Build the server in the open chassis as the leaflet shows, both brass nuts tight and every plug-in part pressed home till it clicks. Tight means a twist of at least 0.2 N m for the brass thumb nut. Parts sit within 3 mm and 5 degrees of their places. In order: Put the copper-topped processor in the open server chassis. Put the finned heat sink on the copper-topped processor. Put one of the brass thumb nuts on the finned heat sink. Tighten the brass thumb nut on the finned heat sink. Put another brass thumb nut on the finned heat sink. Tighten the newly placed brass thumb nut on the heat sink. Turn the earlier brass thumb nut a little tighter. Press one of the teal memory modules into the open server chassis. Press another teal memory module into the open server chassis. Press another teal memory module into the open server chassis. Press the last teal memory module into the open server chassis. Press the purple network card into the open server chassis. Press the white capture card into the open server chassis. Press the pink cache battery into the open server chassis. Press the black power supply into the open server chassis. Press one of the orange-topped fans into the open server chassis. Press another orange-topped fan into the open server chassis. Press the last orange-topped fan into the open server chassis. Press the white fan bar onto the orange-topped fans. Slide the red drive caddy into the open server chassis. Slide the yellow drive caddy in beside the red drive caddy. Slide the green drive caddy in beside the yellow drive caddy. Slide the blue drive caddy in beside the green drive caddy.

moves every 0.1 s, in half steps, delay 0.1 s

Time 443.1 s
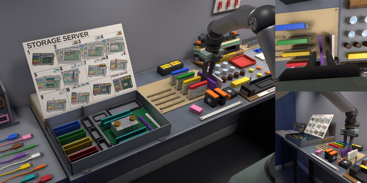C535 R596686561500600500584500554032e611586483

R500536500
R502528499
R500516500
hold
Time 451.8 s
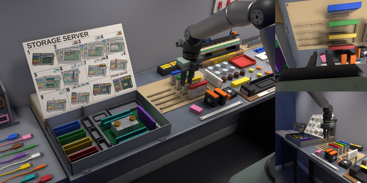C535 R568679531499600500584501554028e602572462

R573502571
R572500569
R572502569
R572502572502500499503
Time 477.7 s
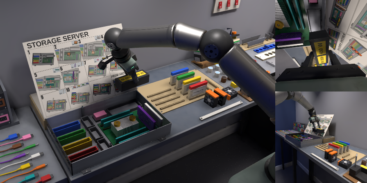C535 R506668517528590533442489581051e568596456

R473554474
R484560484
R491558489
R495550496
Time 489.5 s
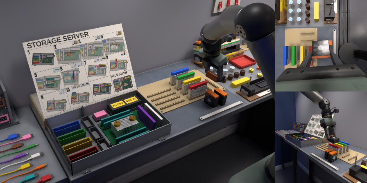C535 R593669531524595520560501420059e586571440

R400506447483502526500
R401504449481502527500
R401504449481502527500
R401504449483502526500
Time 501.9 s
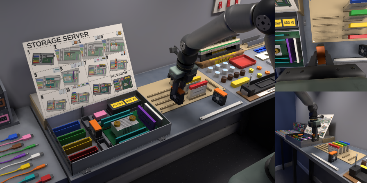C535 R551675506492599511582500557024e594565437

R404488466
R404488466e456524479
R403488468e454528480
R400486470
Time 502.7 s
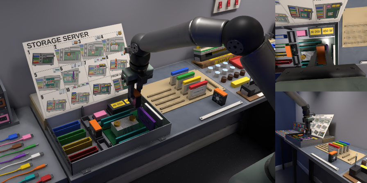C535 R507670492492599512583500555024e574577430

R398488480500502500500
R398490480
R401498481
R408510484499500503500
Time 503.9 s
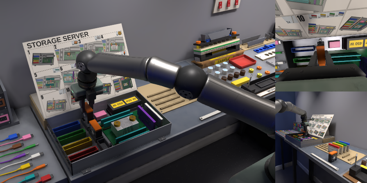C535 R464685484492599512584500554024e550618438

hold
R500500500
hold
hold
hold
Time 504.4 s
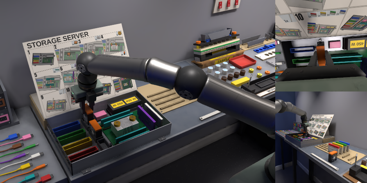C535 R464686484492599512584500554024e550618438

R500502500
R500504500
R498508501
R498508501
R500508500
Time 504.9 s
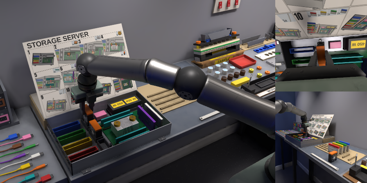C535 R464687484492599512584500554024e550619438

R502508499
R500510500
R500514500
R500518500
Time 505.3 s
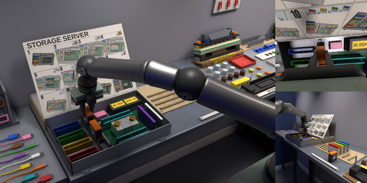C535 R464689484492599512584500554024e549619438

R500518500
R500520500
R502522499
R502528499
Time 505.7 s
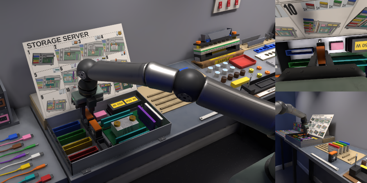C535 R464692484492599512584501554024e549621438

R502536499
R502544499
R503552498498502497500
R503552498
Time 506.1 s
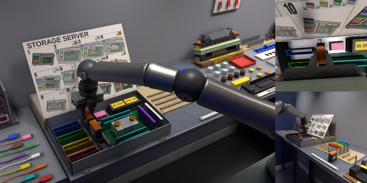C535 R464693484491599512584501554024e549620438

hold
hold
R503532498
R502514499
R502506499
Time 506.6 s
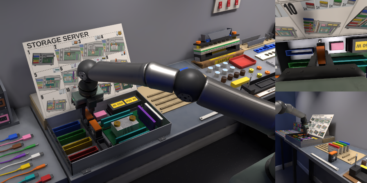C535 R464693484491599513584501554024e549620438

R502500499498500497513
R502498499
hold
hold
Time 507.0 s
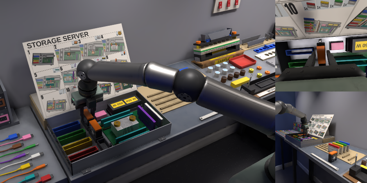C535 R464692484492599512584500554037e549620438

hold
hold
R501480502
R505456501e501482495
R523442508
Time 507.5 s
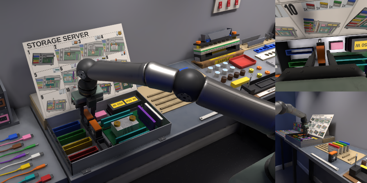C535 R464691484493599512584500554037e549620438

R546442515497500499500
R573460527
R594486534
R602500533498498497500
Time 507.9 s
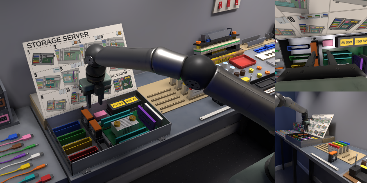C535 R474680488493599511584500554037e555605436

R602504533498498497503
R601504534496498498500
R602504533
R603504535498500497500e540456509
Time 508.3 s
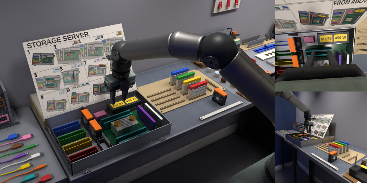C535 R497680495494599509583500555040e565589436

R601504534498500497500e538462510
R602504536496498498500e541466515
R603504537
R602504536
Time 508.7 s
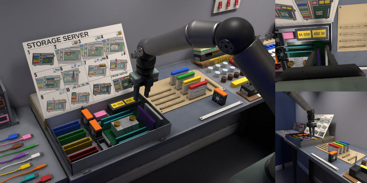C535 R520681503495600507583501556040e575579439

R601504534498498497503
R601504534
R601504534498500497500
R603504535496500498500
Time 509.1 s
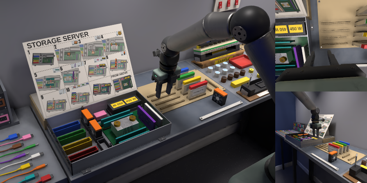C535 R542682511496600505582500557043e585573444

R602504536496498498500
R601502534
R601502534499498498500
R602504536e528496525
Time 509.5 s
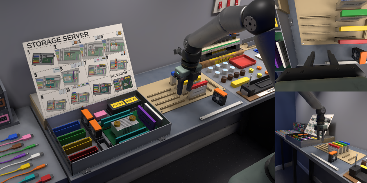C535 R565682519497600503581500558043e594570449

R602504536496500498503
R601504534
R601504534498498497500
R591504530
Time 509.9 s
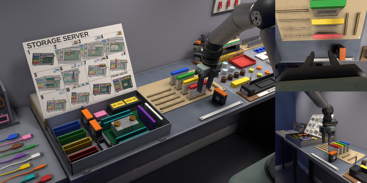C535 R588683527498600501581501558046e601569456

R578504527
R555512519497500499500
R532518511
R513514506
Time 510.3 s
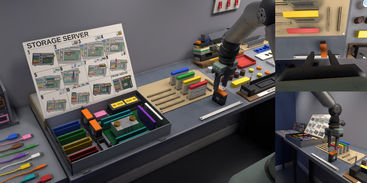C535 R606685532499600500581501559046e607570462

hold
hold
hold
hold
R500518500
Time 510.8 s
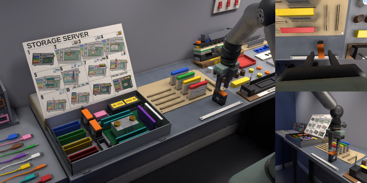C535 R607686533500600499581501559046e607571463

R499536498
R499538498
R499530498
R500516500
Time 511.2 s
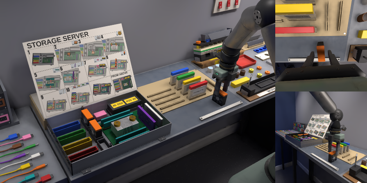C535 R607692533500600500580500559046e606573466

R500506500
hold
R500500500502500499460
R500500500502500499460
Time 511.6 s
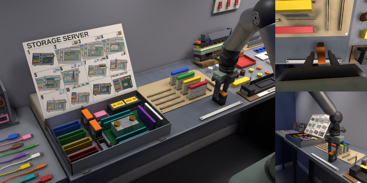C535 R607695533500600500581500559046e606574467

R500500500500500500465
hold
hold
hold
R500478500
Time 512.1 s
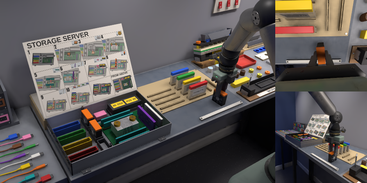C535 R607695533500600500581500559024e606574467

R496456498
R484438488
R467430480
R445442465e488474444
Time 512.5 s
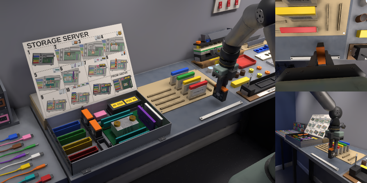C535 R605686532500600500580500559024e607570462

R425464451
R414482444500502500500
R413490442
R410494441
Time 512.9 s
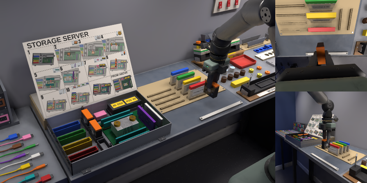C535 R590677522500600500581500559024e604565450

R410494441498502501500
R413494442
R411494443
R411494443500502500500
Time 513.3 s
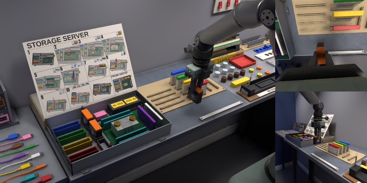C535 R570676509500600500582500558024e600563442

R411494443
R410494441e468508468
R412496440
R413494442500502500500
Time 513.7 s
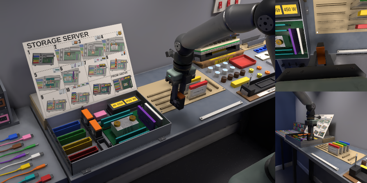C535 R550674496500600500582500557024e594564435

R412494445
R411494443
R412494440
R411494443500502500500
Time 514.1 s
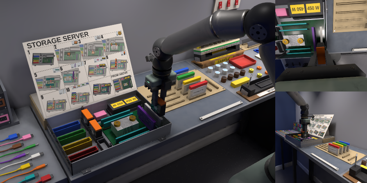C535 R530673483500600500583500556024e587567429

R411494443
R411494443
R413494442499502503500e457530474
R411496443
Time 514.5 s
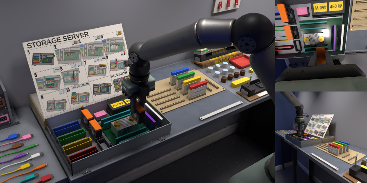C535 R511672469501600500583499555024e578573425

R413498442
R422510448
R433526456500502500500
R452544470
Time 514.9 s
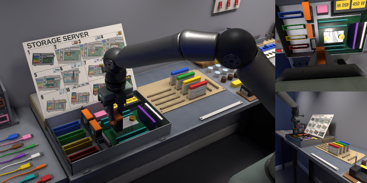C535 R492672457500600500584500554024e568582420

R473556481
R489552493
R496540498
R500522500
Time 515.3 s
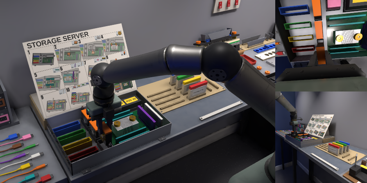C535 R484683452500600500584500554024e561590419

R501506502
hold
hold
hold
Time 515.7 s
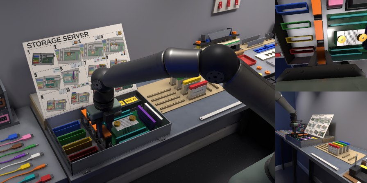C535 R484686452500600500584500554024e560591419

R499502503
R499506503
R498508501
R500510500
R500510500
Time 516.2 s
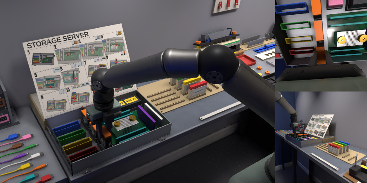C535 R484687452500600500584500554024e560592420

R500510500
R500512500
R501516502
R500518500
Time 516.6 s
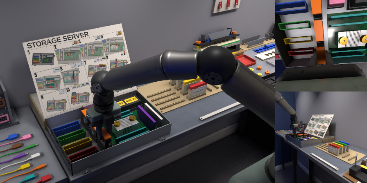C535 R484690452500600500584500554024e559592420

R502518499
R502518499
R503520501
R503524501
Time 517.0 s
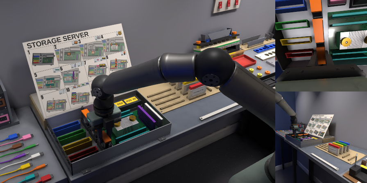C535 R484693452500600500584500554024e558594420

R503530501
R503538501
R504542500
R504544500
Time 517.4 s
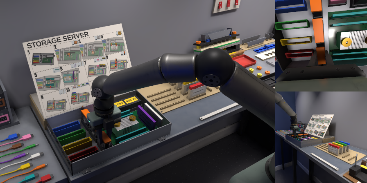C535 R484694452499600500584501554024e558594420

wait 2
R503528501
R503512501
R503504501
R501498502502500499513
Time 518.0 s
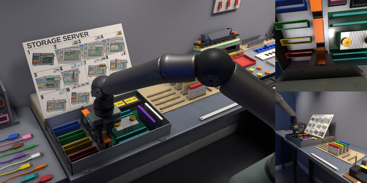C535 R484694452499600500584501554024e558594420

hold
hold
hold
hold
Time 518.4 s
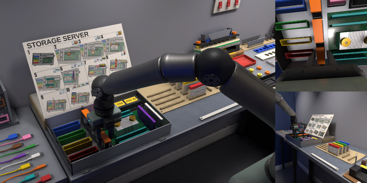C535 R484693453500600501584500554037e558594420

hold
R502480499
R505458501499498498500
R520444511500492500500e524466498
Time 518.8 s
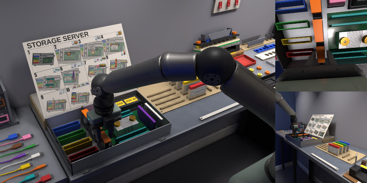C535 R484690452500600501584500554037e559593420

R538444522500486500500e535454501
R565462532500478500500e544448512
R583488544500470500500e550448522
R592502546500466500500e550452526
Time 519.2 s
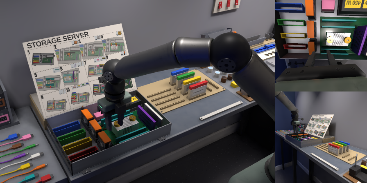C535 R495681458500600501576500565037e566583421

R592506546499466498500e548458527
R593508548499466498500e547464528
R593508548500466500500e547466528
R592508546500466500500e547470528
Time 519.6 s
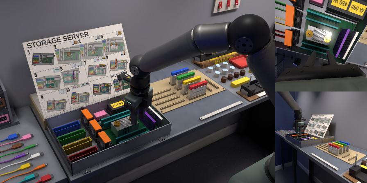C535 R516682469500600500556500583037e578574427

R593508548500466500500e544474528
R593506548500468500500e544476528
R592506546499468498500e544480528
R590508547501466497500
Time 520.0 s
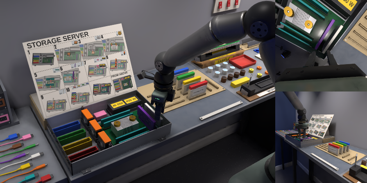C535 R537683479499600500533500594037e588567433

R591508549502466499500
R593506548500466500500
R593506548500466500500
R592508546500466500500
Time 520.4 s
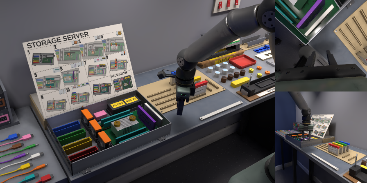C535 R558685490500600500507500600037e598564440

R592508546500466500500
R593508548500466500500
R593506548501466497500
R592506546501466497500
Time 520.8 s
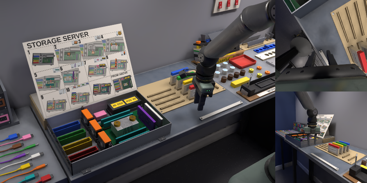C535 R578687501499600500481500598037e608562446

R590508547500466500500
R590510547500468500500
R585512543500470500500
R566526534500474500500e516512535
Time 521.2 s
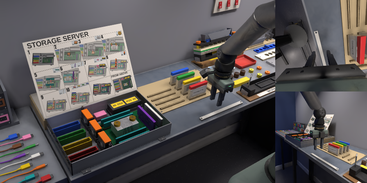C535 R599689511500600500457500590037e616562453

R546542524500482500500
R524544514502492499500
R510538506502498499500
R500522500
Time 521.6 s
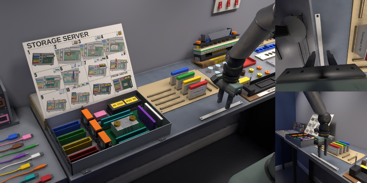C535 R608697516500600500447500585037e618566461

hold
hold
R500500500
hold
hold
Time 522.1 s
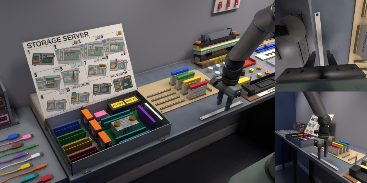C535 R607699516500600500447500585037e618567463

R500512500
R500524500
R500526500
R499520498
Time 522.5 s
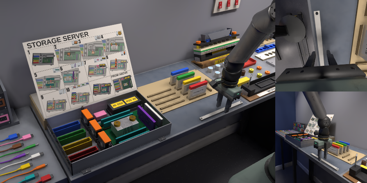C535 R607702516500600500447500585037e617569465

hold
R500502500
R500500500500498500463
hold
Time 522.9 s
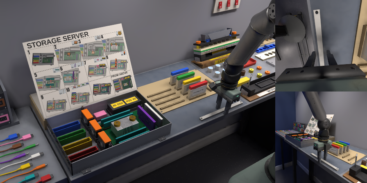C535 R607704516500600500446500584037e617570467

hold
hold
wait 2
R500480500
R497456499500502500500
